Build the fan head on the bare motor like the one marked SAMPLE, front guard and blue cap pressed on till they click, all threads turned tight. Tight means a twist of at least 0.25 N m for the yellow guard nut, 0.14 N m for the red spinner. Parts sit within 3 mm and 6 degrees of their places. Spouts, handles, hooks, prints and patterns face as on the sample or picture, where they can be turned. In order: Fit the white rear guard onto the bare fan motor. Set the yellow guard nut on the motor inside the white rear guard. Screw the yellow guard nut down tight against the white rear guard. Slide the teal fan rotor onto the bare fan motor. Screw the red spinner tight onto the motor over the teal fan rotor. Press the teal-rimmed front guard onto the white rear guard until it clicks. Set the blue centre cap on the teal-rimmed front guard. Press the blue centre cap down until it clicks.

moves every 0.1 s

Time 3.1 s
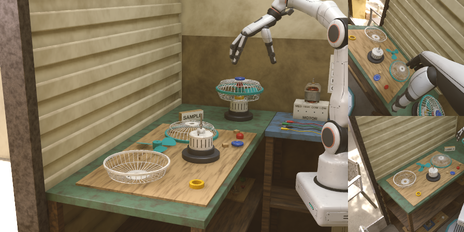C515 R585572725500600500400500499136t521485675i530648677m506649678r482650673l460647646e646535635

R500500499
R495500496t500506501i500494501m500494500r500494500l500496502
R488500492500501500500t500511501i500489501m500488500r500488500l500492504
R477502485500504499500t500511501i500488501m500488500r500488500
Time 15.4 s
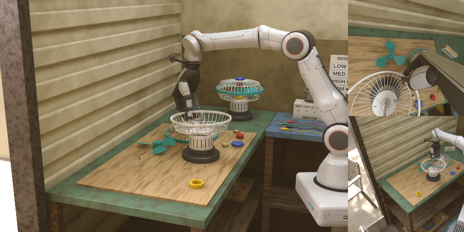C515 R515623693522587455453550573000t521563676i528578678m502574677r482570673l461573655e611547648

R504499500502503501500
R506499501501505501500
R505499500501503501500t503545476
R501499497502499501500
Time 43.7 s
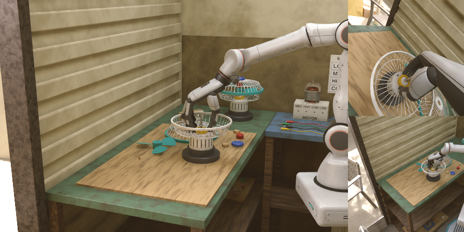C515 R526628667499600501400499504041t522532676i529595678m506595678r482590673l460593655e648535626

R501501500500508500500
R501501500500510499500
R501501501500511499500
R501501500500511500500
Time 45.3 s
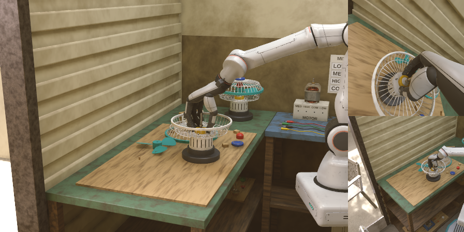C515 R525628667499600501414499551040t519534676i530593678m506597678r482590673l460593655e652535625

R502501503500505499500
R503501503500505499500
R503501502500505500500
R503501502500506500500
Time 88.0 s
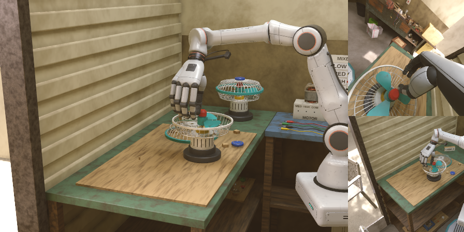C515 R519611658500600501462501407039t524539676i530599678m506600678r482600673l461603655e617542643

R510499523t498495501
R522500513t500494501
R525499501t502493501
R523500493t507495501
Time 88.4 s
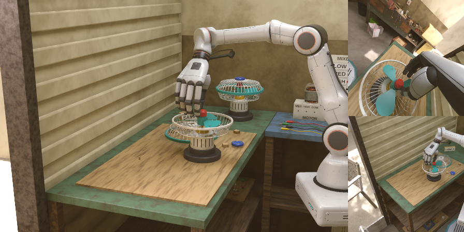C515 R525611667499600501463500407047t515531677i530599678m506600678r482600673l461603655e621541644

R516500483t509500500
R507500477t508505500
R496500476t505508499
R485500481t501511499
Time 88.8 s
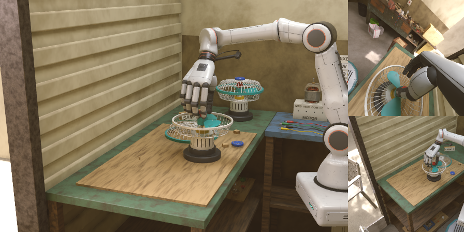C515 R528611659499600501462501407052t527526678i530599678m506600678r482600673l461603655e626539640

R476500490t497511499
R471500501t493508499
R479500516t489503499
R493500526t493500500
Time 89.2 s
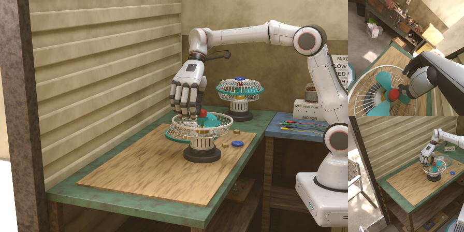C515 R518611660500600501462501407039t523538676i530599678m506600678r482600673l461603655e617542643

R511499523t498496501
R522500513
R525499501t503495501
R523500492
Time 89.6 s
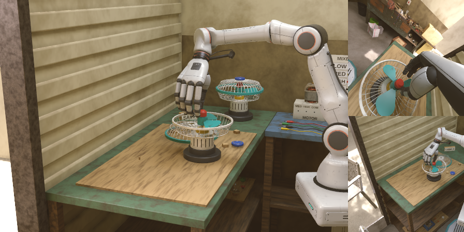C515 R525611667499600501463500407046t514532677i530599678m506600678r482600673l461603655e621541644

R516500483t509501500
R507500478t508506499
R495500476t506509499
R485500480t502511498
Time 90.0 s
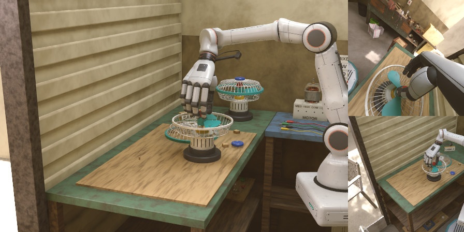C515 R528611660499600501462501407051t527527677i530599678m506600678r482600673l461603655e626539640

R475500489t497511498
R472500502t493507499
R480499516t490502500
R494500526t495498501
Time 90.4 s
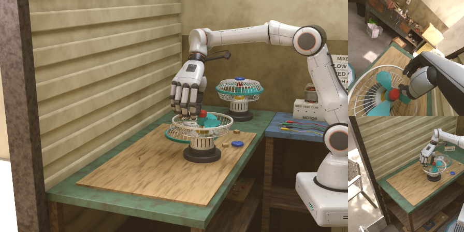C515 R518611660500600501462501407039t523539676i530599678m506600678r482600673l461603655e617542643

R510500523t498496501
R522500513t500495501
R525499501t502494501
R523499492t507496501
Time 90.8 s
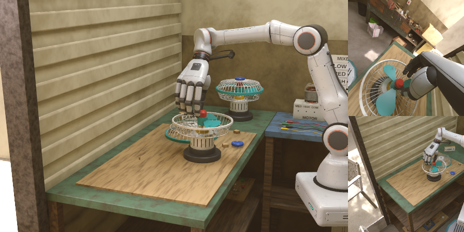C515 R525611667499600501463500407047t515531677i530599678m506600678r482600673l461603655e621541644

R515500483t509501500
R507500477t508505500
R496500476t505508499
R485499480t501511499
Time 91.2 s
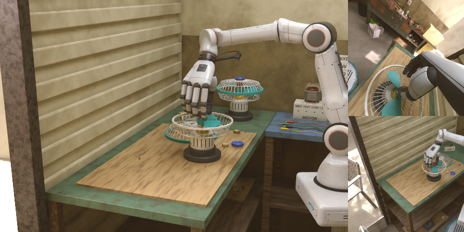C515 R528612660499600501462501407052t527526678i530599678m506600678r482600673l461603655e626539640

R476499490t497511498
R472500501t493508499
R479500516t489503499
R493500526t494499500
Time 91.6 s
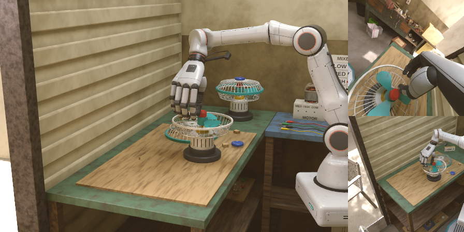C515 R519612658500600501462501407040t525538676i530599678m506600678r482600673l461603655e617542643

R510499523t498496501
R522499513t500495501
R522499503t502495501
R516500500t507496501
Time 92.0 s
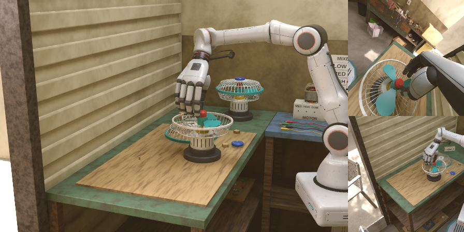C515 R523611667499600501463500407044t515534676i530599678m506600678r482600673l461603655e620542644

R510503502t508500501
R507505507t507502500
R504503506
Rt499501500
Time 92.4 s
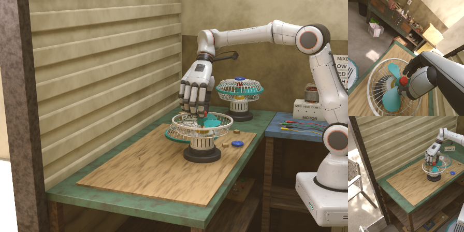C515 R527613669499600501463500407045t524533677i530599678m506600678r482600673l461603655e622541645

Rt498501500
hold
Rt499501500
hold
Rt499504500i500499501m500497500r500497500l500498500
